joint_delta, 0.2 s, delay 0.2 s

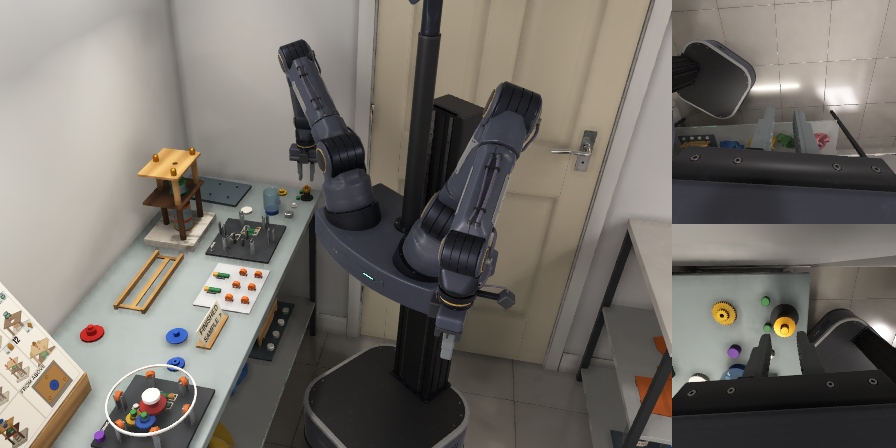R joints 106 37 -11 96 28 32 2, -111 -594 90, 0 0 -100, -68 73 0, 30. L joints 21 3 -12 107 -19 59 95, 320 440 326, 0 0 -100, 86 50 0, 22. Torso joints 584. Base. Camera 1022 936 1165, -53 -64 -56, -77 63 2

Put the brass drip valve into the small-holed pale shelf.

R506523509494508483492500 B500500500
